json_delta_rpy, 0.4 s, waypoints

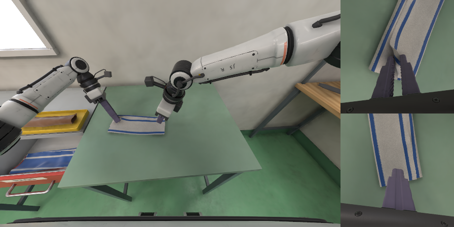R 470 47 911, 15 31 -94, 94 -34 4, 0. L 504 264 877, -27 -36 -89, -78 -46 42, 12. Base. Head 0 48. Camera 149 0 1314, 67 0 -74, 0 -100 0

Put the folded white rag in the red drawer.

{"right": {"position": {"x": -0.1, "y": 0.0, "z": -0.2}, "rotation": {"roll": 0.0, "pitch": 0.1, "yaw": 0.0}, "grip": 0.01}, "left": {"position": {"x": 7.7, "y": 5.8, "z": 11.6}, "rotation": {"roll": 0.0, "pitch": -0.3, "yaw": -0.1}, "grip": 0.22}}
